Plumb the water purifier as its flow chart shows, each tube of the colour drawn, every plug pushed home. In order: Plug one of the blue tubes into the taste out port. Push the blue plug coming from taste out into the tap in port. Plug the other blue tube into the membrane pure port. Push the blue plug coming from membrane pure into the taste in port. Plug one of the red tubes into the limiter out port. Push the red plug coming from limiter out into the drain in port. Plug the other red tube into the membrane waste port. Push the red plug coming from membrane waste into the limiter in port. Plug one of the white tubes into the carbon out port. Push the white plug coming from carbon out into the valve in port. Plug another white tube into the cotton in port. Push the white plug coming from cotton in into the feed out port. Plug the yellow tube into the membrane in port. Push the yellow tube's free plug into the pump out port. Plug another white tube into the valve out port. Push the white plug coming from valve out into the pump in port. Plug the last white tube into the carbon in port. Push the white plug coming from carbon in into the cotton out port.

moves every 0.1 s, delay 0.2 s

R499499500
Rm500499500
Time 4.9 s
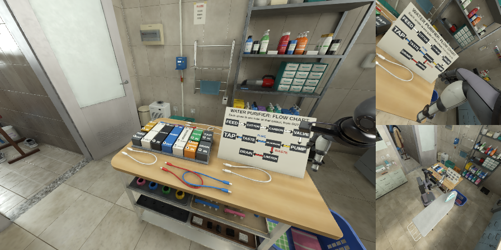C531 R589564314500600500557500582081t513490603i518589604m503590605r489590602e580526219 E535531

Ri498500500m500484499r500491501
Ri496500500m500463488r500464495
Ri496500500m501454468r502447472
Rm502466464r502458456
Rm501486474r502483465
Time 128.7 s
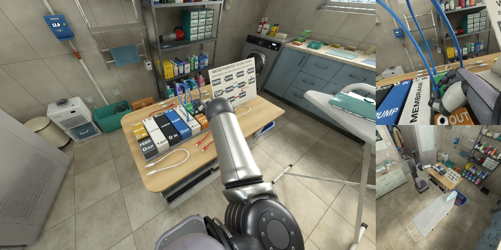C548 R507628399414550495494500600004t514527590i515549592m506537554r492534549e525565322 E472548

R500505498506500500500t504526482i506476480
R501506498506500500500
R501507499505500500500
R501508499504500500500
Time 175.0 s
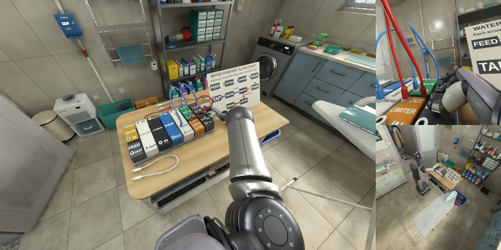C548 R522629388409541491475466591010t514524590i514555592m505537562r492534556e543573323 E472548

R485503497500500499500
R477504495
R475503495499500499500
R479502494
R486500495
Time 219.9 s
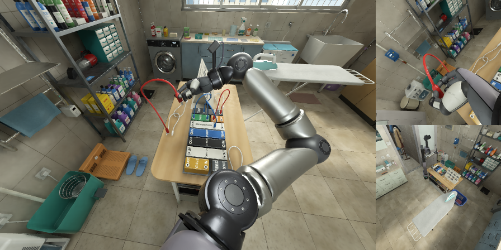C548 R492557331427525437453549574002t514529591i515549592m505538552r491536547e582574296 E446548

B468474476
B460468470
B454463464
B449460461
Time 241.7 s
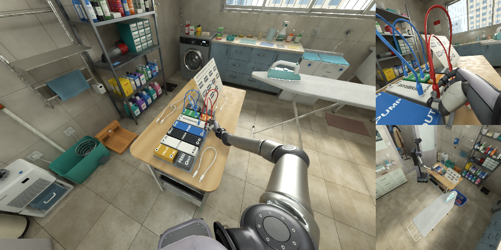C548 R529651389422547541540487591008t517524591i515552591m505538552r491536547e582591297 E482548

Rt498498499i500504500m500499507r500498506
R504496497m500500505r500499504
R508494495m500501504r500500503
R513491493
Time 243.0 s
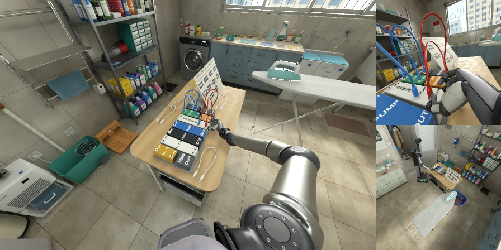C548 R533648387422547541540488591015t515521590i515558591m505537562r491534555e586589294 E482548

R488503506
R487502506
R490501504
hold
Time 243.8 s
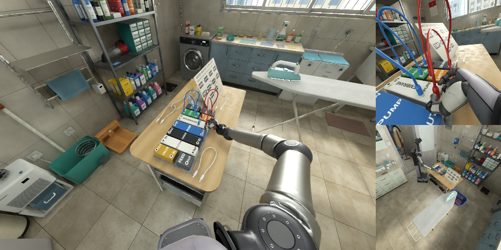C548 R529651389421552532541506591015t515521590i515558591m505537562r491534555e582587298 E482548

Ri500495500
Rt500497500i501495500
Ri501495500
Ri501495500
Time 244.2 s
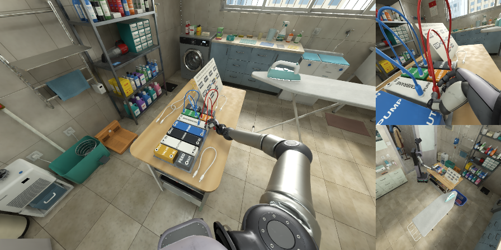C548 R529651389421552532541505591008t515525591i515552592m505537562r491534555e582587298 E482548

Ri501495500
Rt500501500i500499500
Rt500504499i500498498m500500499r500500499
Rt501508497i501495496m500500497r500500497
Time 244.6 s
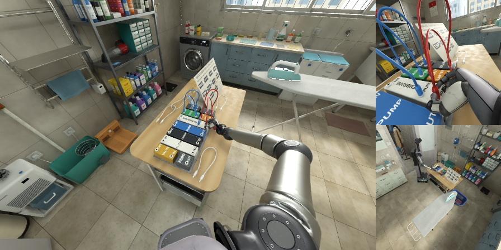C548 R529651389421552532541505591008t514522591i516547592m505537562r491534555e582587298 E482548

Rt501509496i502492495
Ri501492495m500500497r500500498
R499499498503500500500t500509496i500490494m500500497r500500498
R499499498506500499500r500500498e504510493
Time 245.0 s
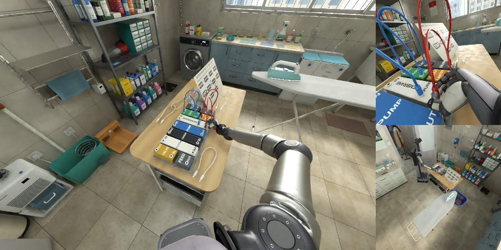C548 R529651389421552532541505591004t515525590i517547592m505537560r492534553e582587298 E482548

Ri501489494m500500497r500500498
R500499499504500500500
R499499499m500500498r500501498
Ri501490494m500500498
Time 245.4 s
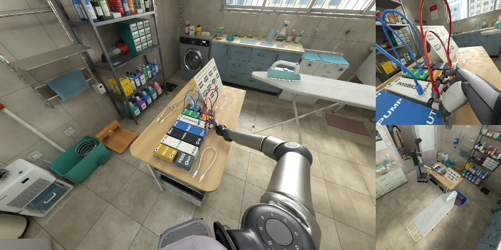C548 R529650389421550535541501591004t515525591i519546592m505537556r492534551e583589297 E482548

hold
Rm500501498r500501498
hold
hold
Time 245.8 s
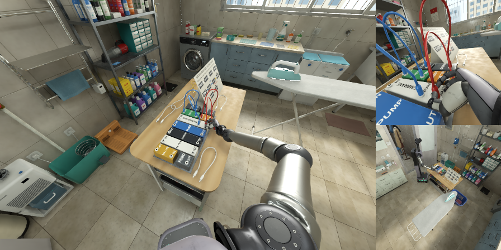C548 R529650389421550535541500591004t515525591i518547592m505537554r491535549e583590297 E482548

R499500499502500499500t501512494i500487491m500500501
R498502499504500498500t502520489i502481485r500500501
R498504499505499497500t503525484i504477479
R498506498505499497500t503525483r500501500
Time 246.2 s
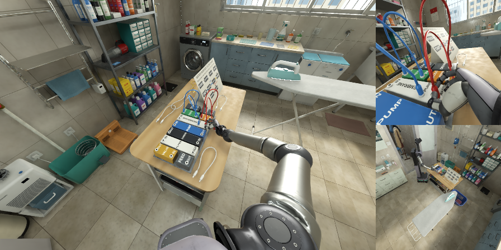C548 R529650389421550535541500591004t515525591i518547592m505538553r491536547e583590297 E482548

R499507497505500497500t503527481i506475478m500500499
R500509496504500497500r500500499
R500510497504500497500
R499510497503500498500
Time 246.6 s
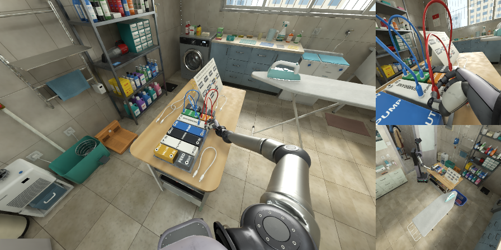C548 R529650390422549539540492591004t516525591i516547592m505538553r491537547e583591297 E482548

R497510497503500498500
R496510498503499498500
R496511498503499497500
R495512498503499497500
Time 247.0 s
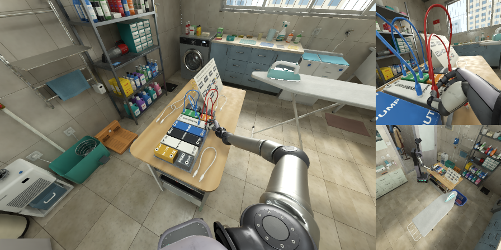C548 R529651390423549542541486590004t518526591i516547592m505538553r491536547e582592297 E482548

R496512497
R496513497502500498500
R497513497
R498514497500499498500
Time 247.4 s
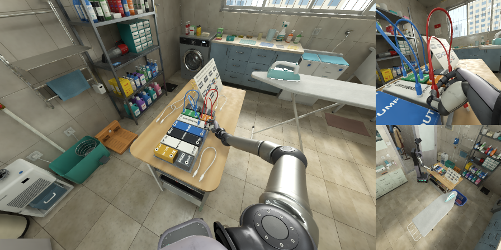C548 R529651390424548544540481590004t519526591i516547592m505538553r491536547e581593298 E482548

R497513497
R497513497500499498500
R496512497501500498500
R496512496502500498500
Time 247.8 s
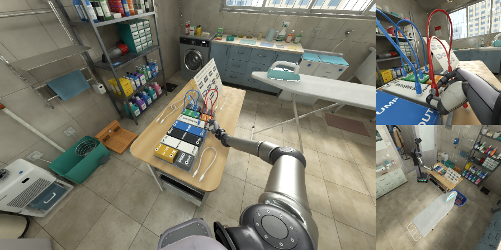C548 R529652390425548545540478589003t521527591i515547592m505538553r491536547e581594298 E482548

R497511496502500498500
R497511495502499498500
hold
hold
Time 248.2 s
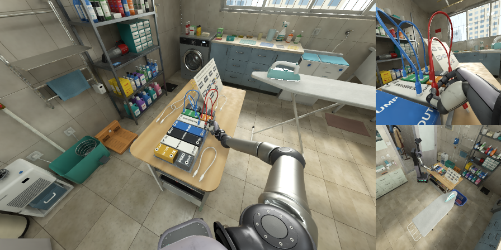C548 R529652390426547547540474588002t522529590i515548593m505538553r491536547e581595298 E482548

hold
R498508498491499502500
R500505499486499504500
R501503499484499505500
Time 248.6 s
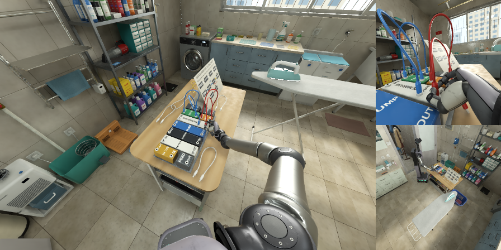C548 R529652389426546548539472588002t522529590i515549593m505538553r491536547e581595297 E482548

R501502497488500504500
hold
hold
R497503496
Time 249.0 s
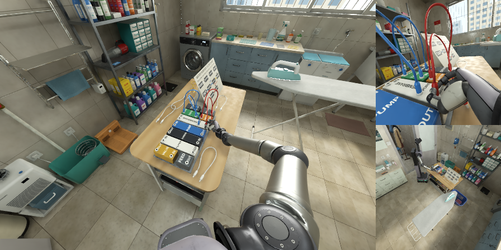C548 R529652389423549541540487591002t521529591i515549593m505538553r491536547e582592297 E482548

R496503496500500499500
R494504497
R493504498501499499500
R494505500
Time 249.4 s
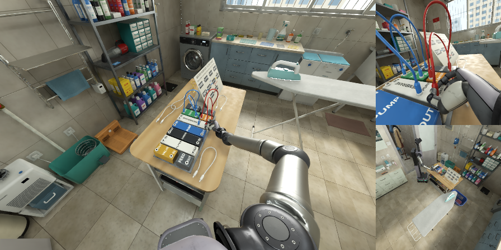C548 R529652389423549541541489591002t521529591i515549593m505538553r491536547e582592296 E482548

R494505501
R496506501501500499500
R497507500501500499500
R498507498502500498500
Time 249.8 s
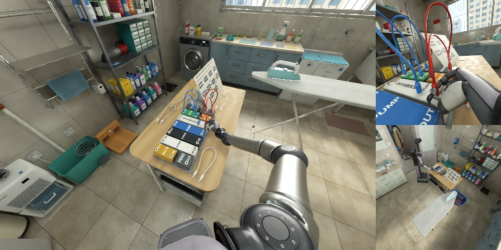C548 R528652389423549541540487591002t521529591i515549593m505538553r491536547e581592297 E482548

R499508497
R498509496501499498500
R498510496501499498500
R497510496502499498500
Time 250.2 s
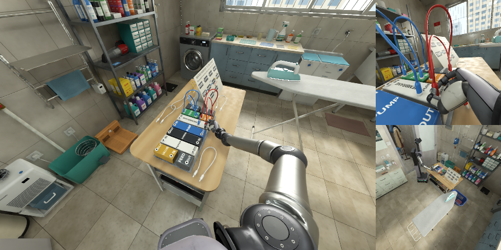C548 R529652390424549543540483590002t521529591i515549593m505538553r491536547e582593297 E482548

R496511497502500498500
R495512498
R495513498
R496513498
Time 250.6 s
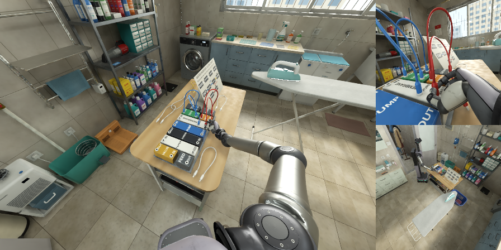C548 R529652389425548545540479589002t521529591i515549593m505538553r491536547e581593298 E482548

hold
hold
hold
R498505498499499499500
R499499498t498518488i505478484
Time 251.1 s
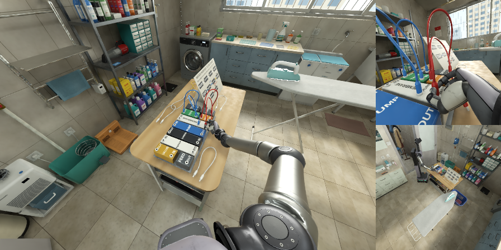C548 R529652390425548546540478589001t522529590i515549593m505538553r491536547e581594298 E482548

R499498498500500500500t499507497i502491496
Rt500499500i500501500
Rt500498499i499502500
R497499499500500500500t500497499i499504500
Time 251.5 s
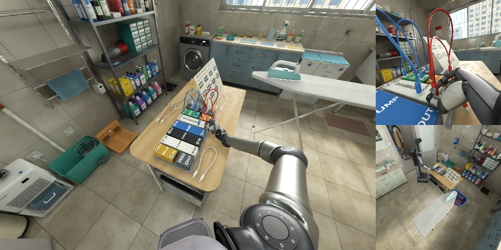C548 R529652389425548545540478589002t522528591i516548593m505538553r491536547e582593296 E482548

Rt500496500i499504500
Rt497495501i500507499m500499504r500499504
Rt495496500i500506498m500498506
Rt495498500i500503499m500499507r500499504
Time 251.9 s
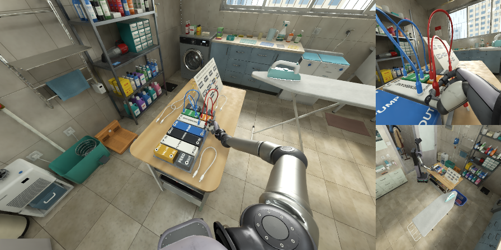C548 R529652389425548545540478589008t522525590i514554593m505538553r491536547e582593297 E482548

Rt496500500i499500500m500500505r500499504
R500499499t497498500i499500500m500500504r500499504
R504497497m500500502r500499503
R509494495t499499500r500500502
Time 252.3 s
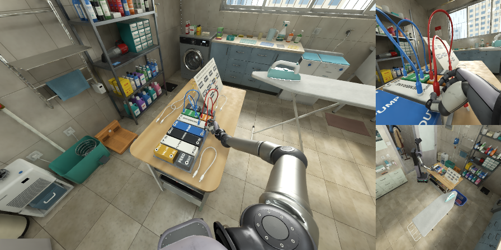C548 R529652389425548545540478589012t516522590i514558592m505536560r492534553e582593297 E482548

R513492493
R513491493
R509494495
R504496497
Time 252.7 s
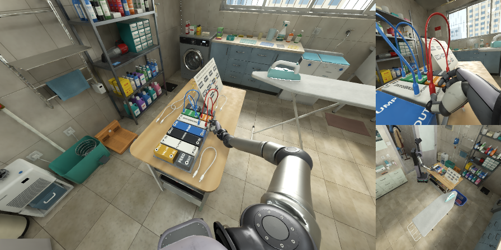C548 R532650387425548546540478589014t515521590i514558592m505536562r492534555e584592295 E482548

hold
hold
hold
R499500500496500501500
R498500501491500503500
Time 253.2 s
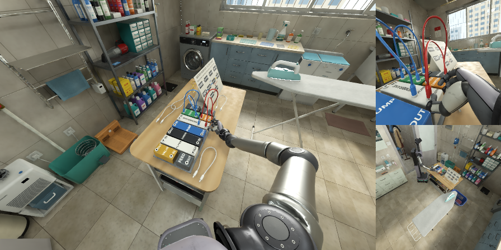C548 R534649386425548545540478589014t515521590i514558592m505536562r492534555e586590294 E482548

R497501502485500504500
R496501503482500505500
R493501504483500505500
R490502504487500504500
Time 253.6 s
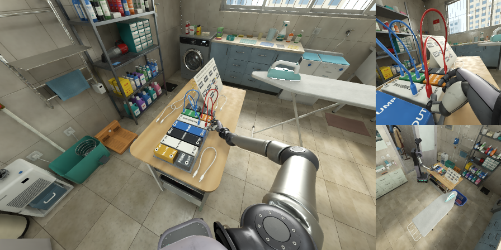C548 R533650387423550540540490591014t515521590i514558592m505536562r492534555e586589294 E482548

R488502504
R488501505497500501500
R492500503
R495500501
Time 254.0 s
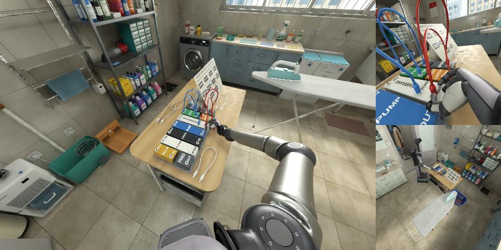C548 R530651388421552532541505591014t515521590i514558592m505536562r492534555e584588296 E482548

hold
Rt500504500i501496500
Rt500505500i501495500
Ri501495500
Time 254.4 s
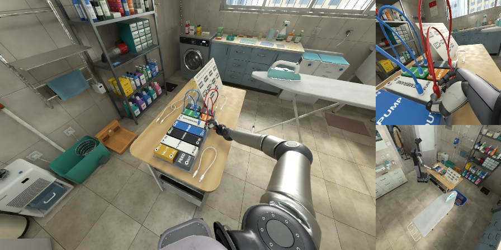C548 R529651389421552532541505591014t515521590i514558592m505536562r492534555e582588298 E482548

Ri500495500
Ri500495500
Rt500502500i500495500
Rt500501500i500499500
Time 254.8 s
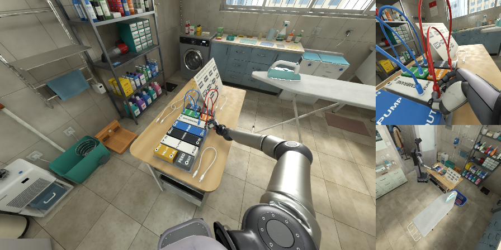C548 R529651389421552532541505591006t515526591i515551592m505536562r492534555e582588298 E482548

Rt500502499i500497498
Rt500505497i501494496m500500498r500500497
Rt501508496i502491495m500500497
hold
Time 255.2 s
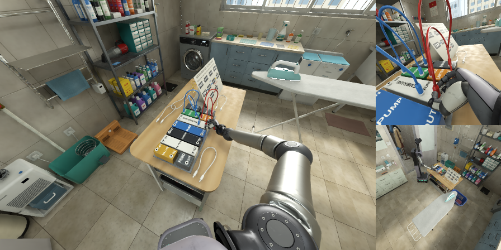C548 R529651389421552532541505591004t514526590i515549592m505536562r492534555e582588298 E482548

R499499499503500500500t501509496i502490495m500500497r500500498
R499499498505500499500r500500498
R499499498505500499500m500500497r500500498
Rr500500498
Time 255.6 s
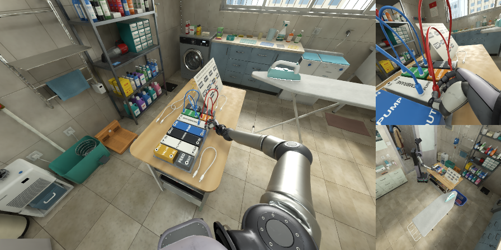C548 R529651389421551533541504591003t515527590i516549592m506536558r492534552e582588298 E482548

hold
Rm500500498r500501498
hold
Rt501512494i502488493m500501498
R498499499502500499500t503520488i504481486m500501499r500501499
R498500498504500499500t504525483i506477481
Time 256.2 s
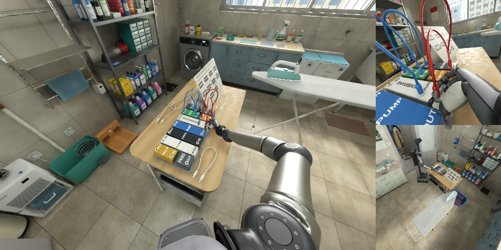C548 R529651389421551535541500591003t515527590i516549592m506536554r492535548e583589297 E482548

R498501498505500498500t504524484i506478482r500501499
R498503498506500498500t503520488i505480486m500501499
R499504498505500497500t503523485i505478483
R499506497505500498500t503525483i506476481
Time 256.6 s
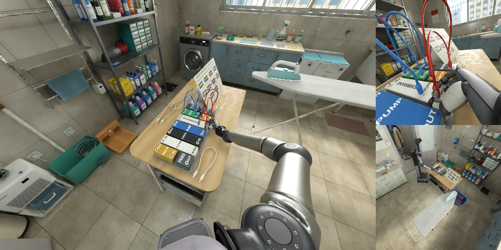C548 R529651389422550537541497591004t515527590i515549592m506537553r492536547e583589297 E482548

R499507497504500498500t503526482i506476480
R499507498504500498500
R498508498503500498500
R496509499503500498500
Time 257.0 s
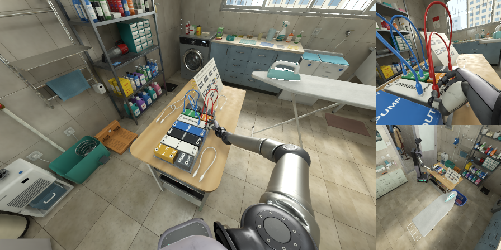C548 R529651389423549540541489591004t516527591i515549592m506538553r492536547e582591297 E482548

R495509498503500498500
R495510498503499497500
R496510497503499497500
R497511497
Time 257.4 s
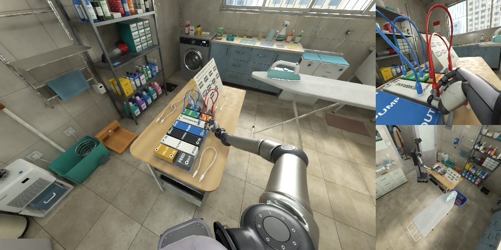C548 R529652389424549543541484590003t519528591i515549592m506538553r492536547e582592298 E482548

R498511497501500498500
R498511497
R498511497
R498512497500499499500
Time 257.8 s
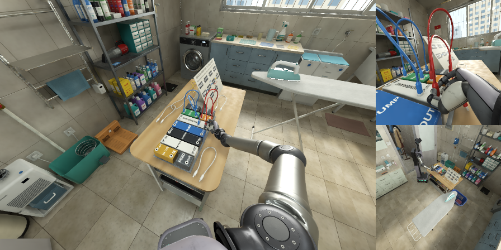C548 R529652390425548545540479589002t520529591i515549592m506538553r492536547e581593298 E482548

R497512497500499499500
R497511496501499498500
R497511495502500498500
R497511495502500497500
